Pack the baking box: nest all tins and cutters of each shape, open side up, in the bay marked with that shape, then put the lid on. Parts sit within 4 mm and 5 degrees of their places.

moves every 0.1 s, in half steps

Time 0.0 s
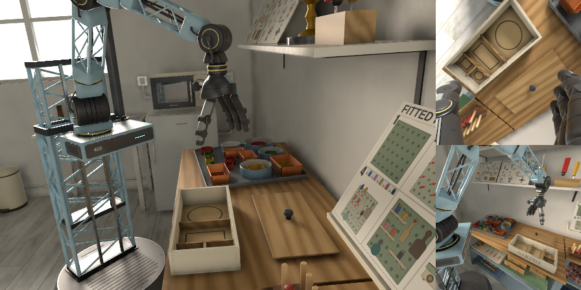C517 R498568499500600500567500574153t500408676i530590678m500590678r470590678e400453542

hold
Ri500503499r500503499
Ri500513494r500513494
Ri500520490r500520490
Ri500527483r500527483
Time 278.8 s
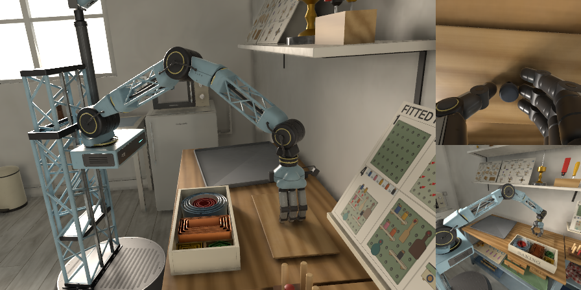C517 R551642498500600499506499400035t500469675i530527678m500527678r470528678e468518559

Rt500504500i500495500m500495500r500496500
Rt500504500i500496500m500499500r500496500
Rt500504500i500495500m500501500r500496500
Rt500504500i500495500r500496500
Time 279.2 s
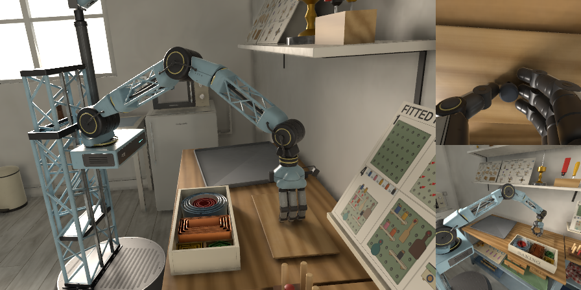C517 R550642498500600499506499400029t500473675i530521678m500525678r470523678e468518559

Rt500501500i500495500r500496500
Rt500499500i500495500r500496500
Ri500495500r500496501
Ri500495500r500496501
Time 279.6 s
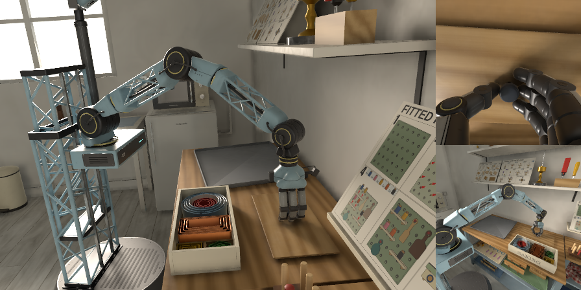C517 R551642498500600499506499400030t500473676i530515678m500526678r470519678e468518559

Ri500495500r500496500
Ri500495500r500494500
Ri500495500r500494500
Ri500496500r500495500
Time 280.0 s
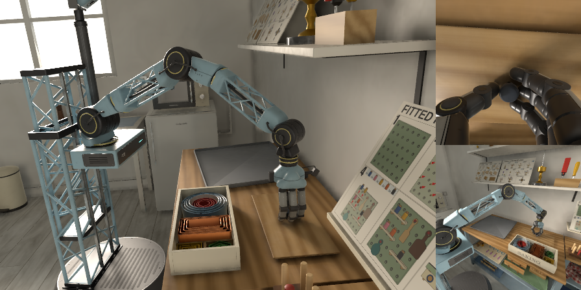C517 R551642498500600499506499400030t500473676i530509678m500526678r470513678e468518559

Rr500494500
Rt500506499i500498499m500496499r500497499
Rt500518494i500492496m500490497r500492496
Rt500499500i500499500m500499500r500498500
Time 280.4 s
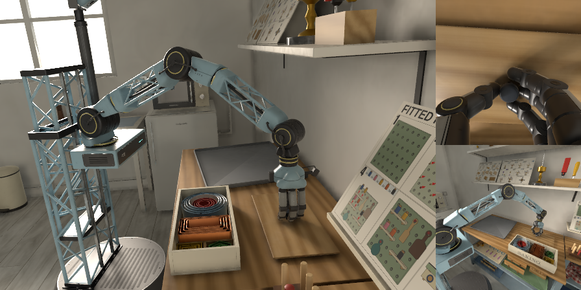C517 R551642498500600499506499400026t500476675i530505677m500525678r470507677e468518559

Rt500508497i500496499m500494498r500495499
Rt500517493i500493497m500486496r500491497
Rt500526488i500487494m500482494r500487494
R500492500i500490495m500481493
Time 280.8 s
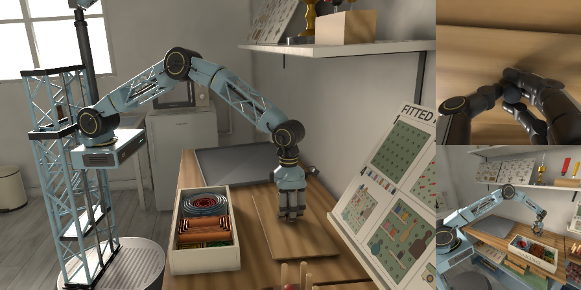C517 R551643498500600499506499400022t500481674i530497674m500526678r470497674e468518559

R500476500t500523490i500493497m500477493r500493497
R500460500t500521490m500475492
R500442500m500474492
R498426500t500518491i500498500m500471490r500498499
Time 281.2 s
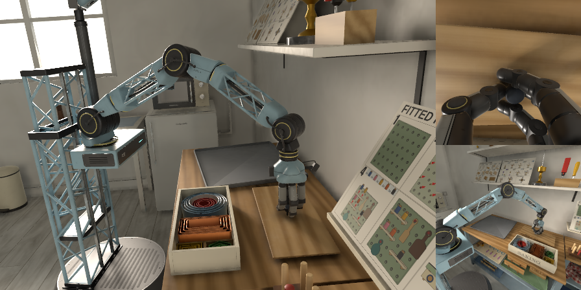C517 R551636498500600499506499400021t500485673i530490671m500529679r470491671e466515560

R496418500
R486420499
R456436495
R418454491498500500500
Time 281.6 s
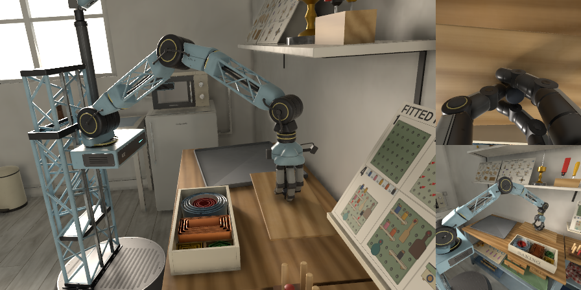C517 R547621498501600499506499400020t500485673i530489671m500529679r470490670e461506561

R389474487496500498500
R377486487
R371496486498500498500
R371496486496500498500t500518492m500470489r500499500
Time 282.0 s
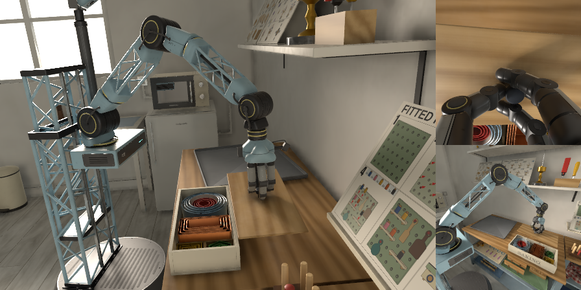C517 R523618494503600497506497400020t500485673i530489671m500529679r470489670e448489563

R371494486
R372494489496500500500
R371496486496502500500
R377496487
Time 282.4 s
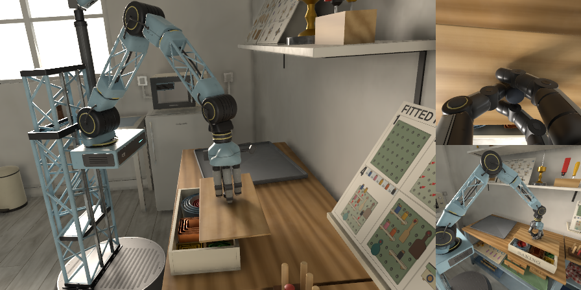C517 R497618491505600494505494400020t500485673i530489671m500529679r470489670e433477564

R397496488498500500500
R424498492498500500500
R458496496i500499500m500469488
R484496499500500500500
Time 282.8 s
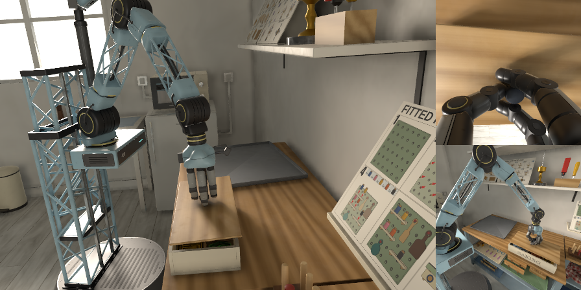C517 R480618489506600492505492400020t500485673i530489671m500529679r470489670e425472563

hold
hold
R502506504498500502500
R502514506496500502500
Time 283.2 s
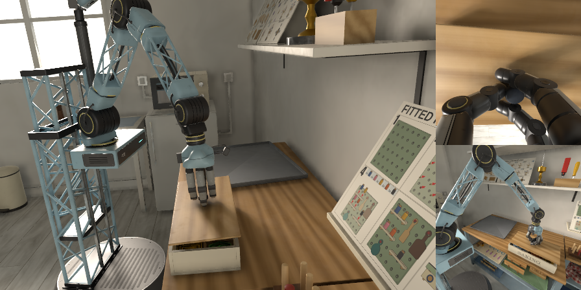C517 R480618489505600492505492400020t500485673i530488671m500529679r470489670e425472563

R502520506494500502500t500517492m500468488
R502518504
R502516502
R500514502
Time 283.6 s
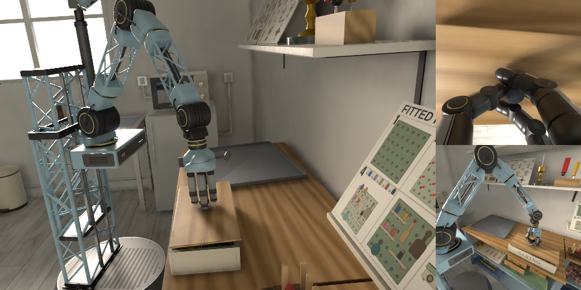C517 R481623490505599490505490401020t500485673i530488671m500529679r470489670e427473564

R500508506
R499502510
R499496512
R499496510t500516493
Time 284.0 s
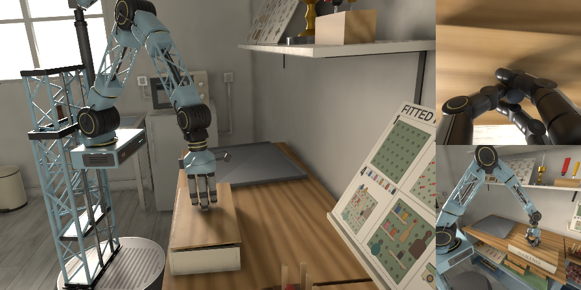C517 R480624491505599490505490401020t500485673i530488671m500529679r470489670e428473564

R500500506
R500502502502502500500
R498504502
R498504502502500500500
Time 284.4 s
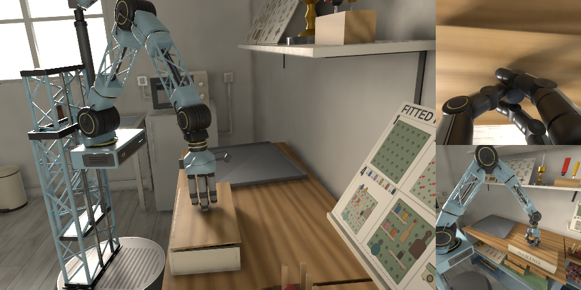C517 R480625492505599491505491401020t500486673i530488671m500529679r470489670e428474563

R496502502
R490500499
R488498499t500516494m500467487
R488498499
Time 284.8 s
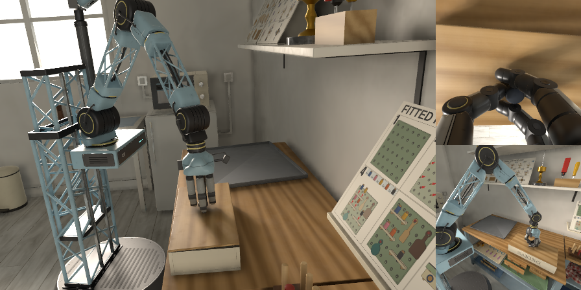C517 R479625491504600492505492400020t500486673i530488671m500529679r470489670e428474562

hold
R496500500500500502500
R498502500500500504500
R498504500498500506500m500466486r500499500
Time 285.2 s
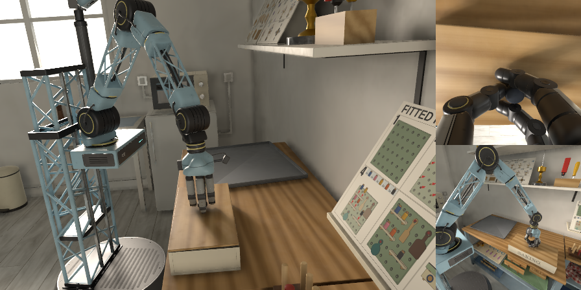C517 R479625491503600493505492400020t500486674i530488671m500529679r470489670e428474562

R498502500498502506500
R498502500
R500504498498500502500
R502506498
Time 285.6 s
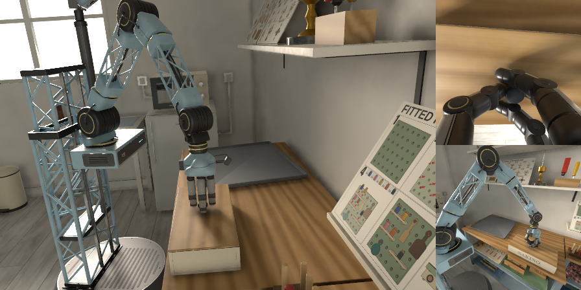C517 R479626491500600492505492400020t500486674i530488671m500529679r470488670e430475563

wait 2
R500508498t500508497m500482494
R500506498t500501500m500499500
Rt500499500i500501500m500501500r500501500
R502504498t500499500
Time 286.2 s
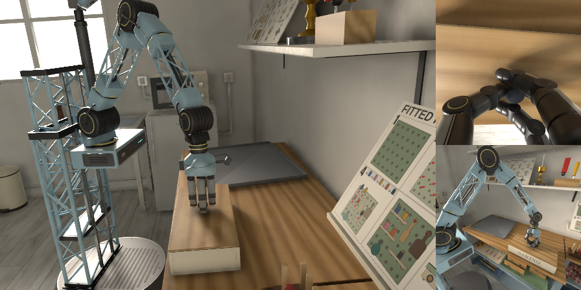C517 R479626491500600492505492400023t500485673i530488671m500531679r470488670e430475563

R502502498t500499500i500502500r500502500
Rt500498500i500502500m500500499r500502500
R500498498t500494500i500506501m500504499r500507501
R500494498t500487502i500519505m500507499r500519505
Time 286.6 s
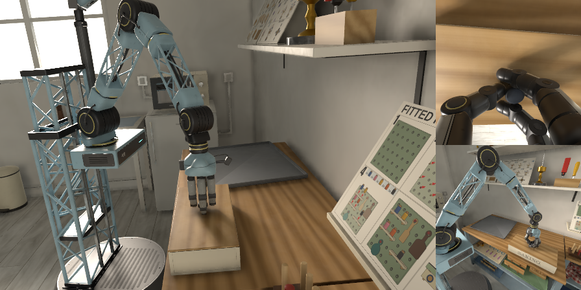C517 R479626491500600492505492400027t500483673i530491671m500533679r470491670e430475563

R500486500t500481502i500522505m500510498r500528506
R500476500t500484502i500526505m500509499r500532506
R500460500t500487501i500526503m500508500e479484509
R498446502t500489501i500523503m500509501r500521502
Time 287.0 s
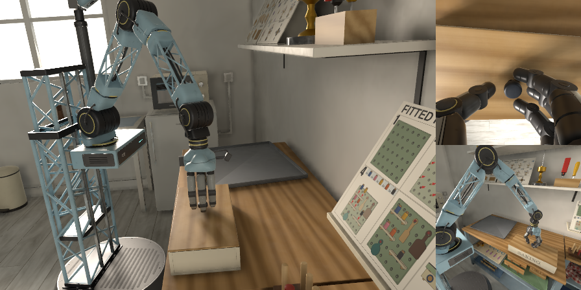C517 R479621491500600491505491401055t500465676i530520677m500543678r470524677e428473565

R489436511502500500500t500489500i500521501m500510500r500517500
R479436523t500488500i500517500m500511500r500516500
R462446538504500500500t500488500i500514500m500511500r500513500
R449460551506500500500t500489500i500512500m500510500r500511500
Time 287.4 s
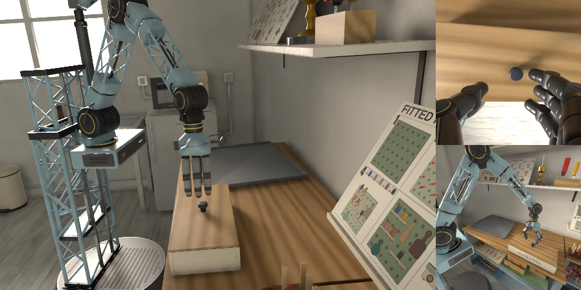C517 R475609495501600492505492400081t500452676i530543678m500556678r470543678e419466571

R440470561508500500500t500493500m500505500
R438474560t500497500i500504500
R443478555506500502500t500501500m500499500
R455484543506500502500m500498500
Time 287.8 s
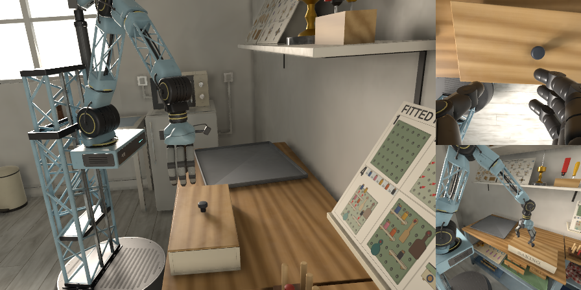C517 R463603507501600496505496400092t500446676i530550678m500561678r470550678e406459578

R477492525m500497500
R491496510m500497500
Rm500497500
Rm500497500
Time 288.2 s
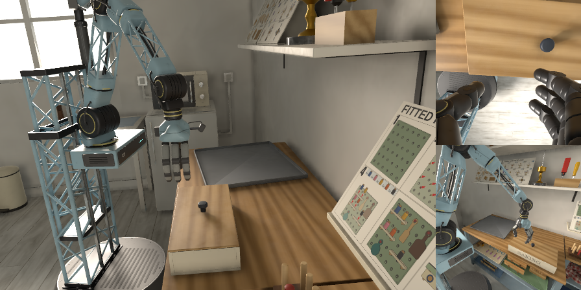C517 R459602510500600498505498400088t500447676i530550678m500558678r470550678e403457580

Rm500497500
Rm500497500
Rm500497500
Rm500497500
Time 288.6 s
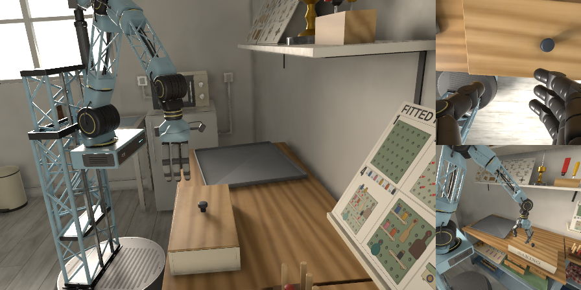C517 R459602510500600498505498400084t500447676i530550678m500554678r470550678e403457580

Rm500497500
Rm500497500
hold
hold
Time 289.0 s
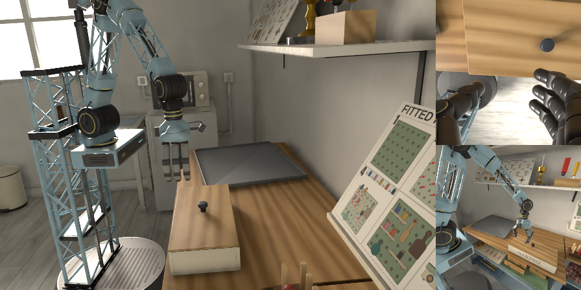C517 R459602510500600498505498400082t500447676i530550678m500552678r470550678e403457580

done
